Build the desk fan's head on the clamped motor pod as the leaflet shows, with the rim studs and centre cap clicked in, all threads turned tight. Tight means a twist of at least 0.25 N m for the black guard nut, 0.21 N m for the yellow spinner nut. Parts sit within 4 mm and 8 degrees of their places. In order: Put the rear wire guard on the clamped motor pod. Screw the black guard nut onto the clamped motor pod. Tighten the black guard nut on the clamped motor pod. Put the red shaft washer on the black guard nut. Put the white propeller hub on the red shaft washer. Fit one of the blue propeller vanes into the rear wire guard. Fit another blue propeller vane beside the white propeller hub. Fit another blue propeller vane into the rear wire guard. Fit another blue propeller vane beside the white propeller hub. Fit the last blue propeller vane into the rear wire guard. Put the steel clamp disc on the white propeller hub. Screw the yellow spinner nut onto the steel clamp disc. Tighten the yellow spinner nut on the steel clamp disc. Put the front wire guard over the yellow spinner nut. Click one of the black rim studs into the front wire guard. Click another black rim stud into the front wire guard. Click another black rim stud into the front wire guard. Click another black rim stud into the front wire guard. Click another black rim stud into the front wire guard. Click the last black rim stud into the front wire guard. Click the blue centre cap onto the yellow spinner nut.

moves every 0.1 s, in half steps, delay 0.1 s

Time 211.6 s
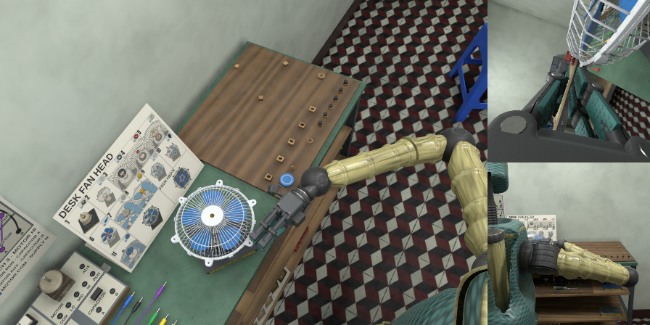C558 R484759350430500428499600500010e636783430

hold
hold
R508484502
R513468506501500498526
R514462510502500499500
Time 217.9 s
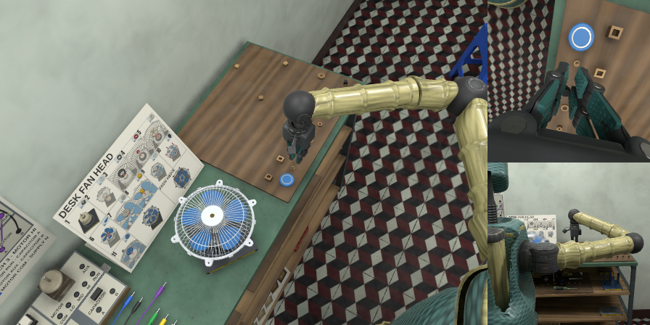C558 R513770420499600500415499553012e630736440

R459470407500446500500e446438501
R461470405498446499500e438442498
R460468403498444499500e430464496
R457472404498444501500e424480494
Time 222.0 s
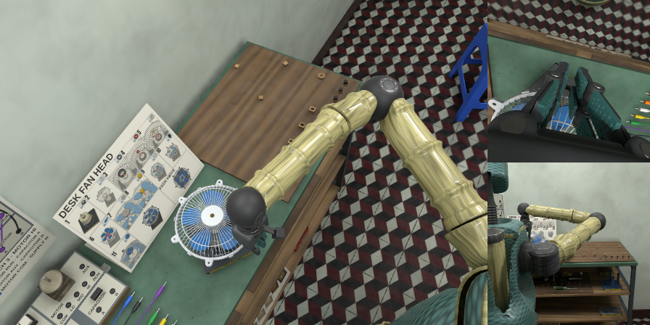C558 R480758346499600500443500418012e568716428

R498500499499500498510
hold
hold
hold
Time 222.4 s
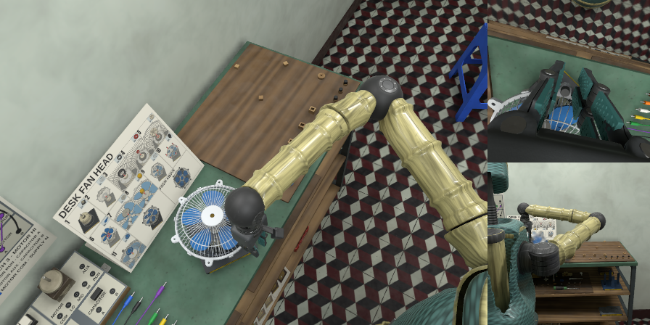C558 R480759346500600500443500418022e567716428

R500496500
R500482500e500496500
R502468501500502500516
R506464508500504500500e515458498
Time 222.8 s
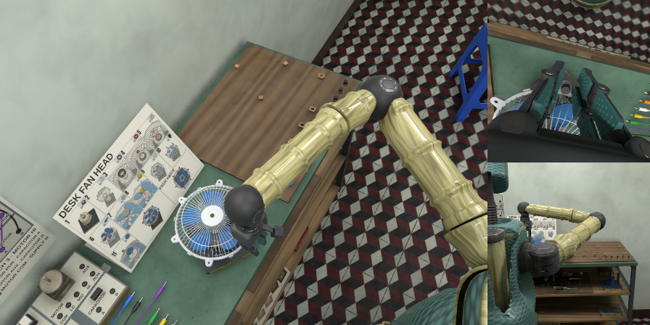C558 R480757346500600500443500418022e567716428

R511466520500508500500e531444501
R522474544500516500500
R533488566500524500500
R539500580500528500500e578504527
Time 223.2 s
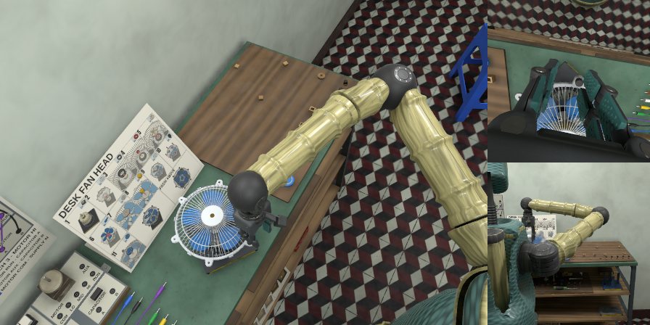C558 R483750353500600500435500424038e574707429

R540508583500530500500e578512525
R542516585500532500500e583518524
R542522590500532500500e584520520
R544524592501532498500e582520518
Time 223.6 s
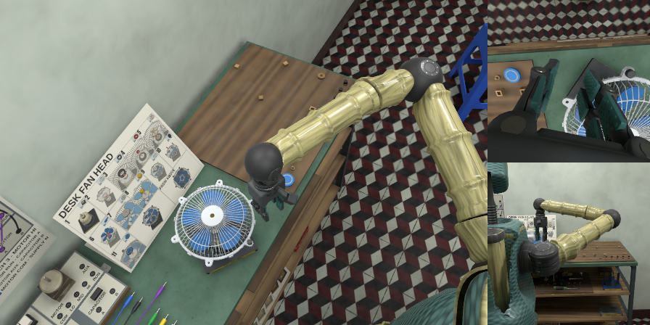C558 R492752372500600499420499441038e592709435

R544524590501532498500e580518513
R543524588502532501500e580520511
R544524590502534501500e579522509
R546524593501534498500e574520505
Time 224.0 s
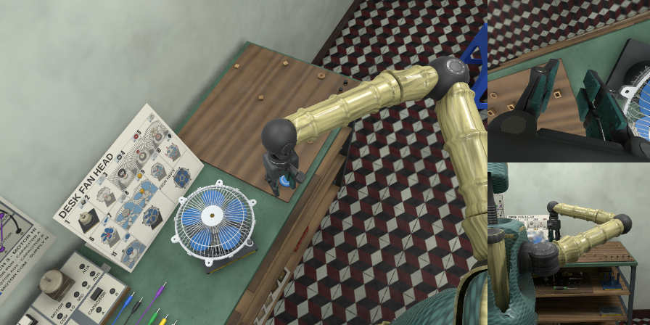C558 R500757389500600499409499459038e610714438

R544526590501532498500e570518502
R543526588502532501500e569518499
R545524588502534501500e570516497
R544524590502534499500e559516497
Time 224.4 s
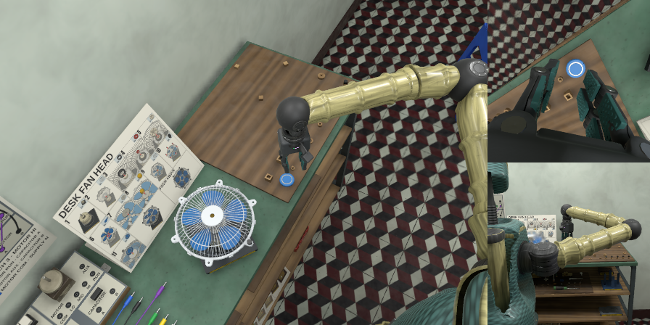C558 R511763412500600499401500487038e627718439

R544524590502532499500e556518495
R544524590500532500500
R544524590500534500500
R544522590502534501500e546514493
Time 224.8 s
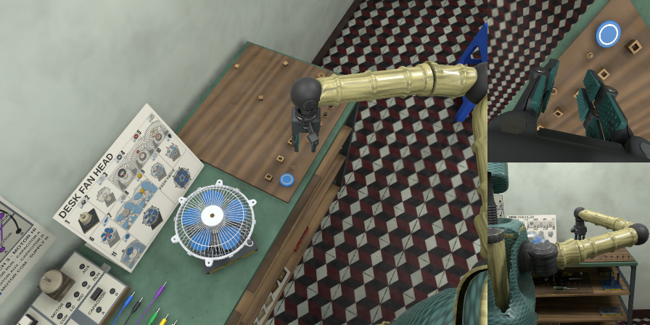C558 R521769433500600499401500512038e640722438

R544524590502534499500e540514493
R545526588502532499500e533512493
R543524588502532501500e533512493
R543522588502534501500e529514494
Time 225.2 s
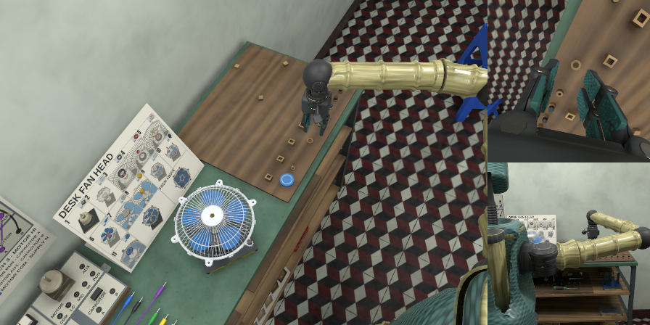C558 R530774453500600499407500537038e649725437

R542522585502532499500
R534518570502524499500
R523512549502518501500
R512506524502510501500
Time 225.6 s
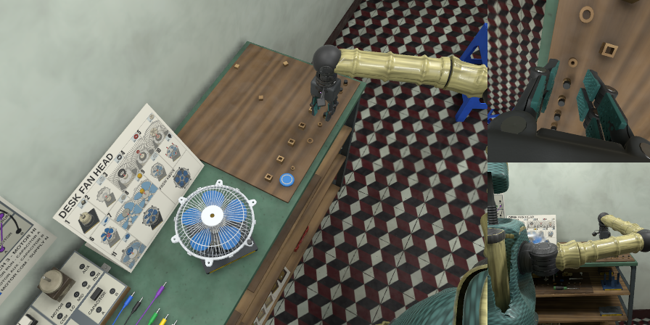C558 R538779470500600500417500556038e654727435

hold
hold
hold
hold
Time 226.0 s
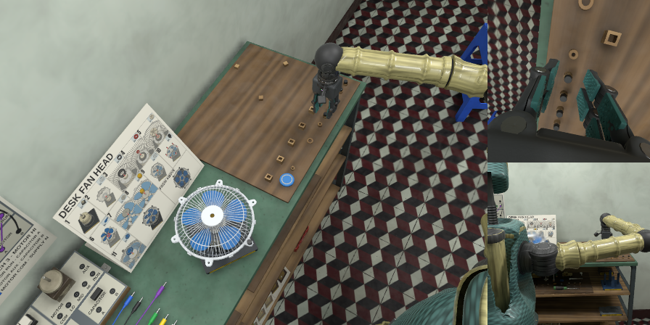C558 R539779472500600500419500558038e654727435

hold
R495516496500500500488
R493532496
R494540498e498516501
R498538499e498516501
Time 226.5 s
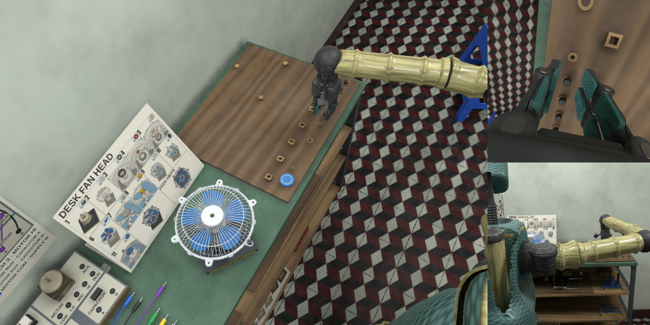C558 R539782472500600500419500558032e654728435

R499522498e498510501
R499506498500500500500
hold
hold
